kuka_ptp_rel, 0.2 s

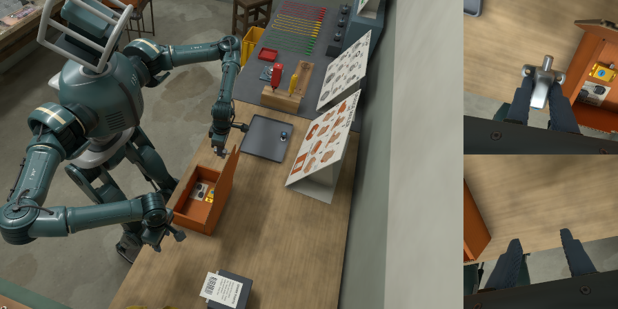R joints 104 57 -111 107 -84 79 -141, 441 -272 134, -1 1 -100, 15 -99 -1, 48. L joints 99 40 -105 111 94 -81 84, 417 147 132, -1 2 -100, 25 -97 -2, 21. Torso joints 383. Base. Camera 804 -584 1100, -27 58 -77, 88 47 5

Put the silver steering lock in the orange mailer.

R: PTP_REL {A1 -0.10, A2 0.03, A3 -0.05, A4 0.03, A5 -0.10, A6 -0.13, A7 0.01}
L: PTP_REL {A1 -0.97, A2 -8.90, A3 1.65, A4 -3.51, A5 0.56, A6 -0.17, A7 3.24}
L: GRIP(14.9)
SET_torso({t1 1.0})
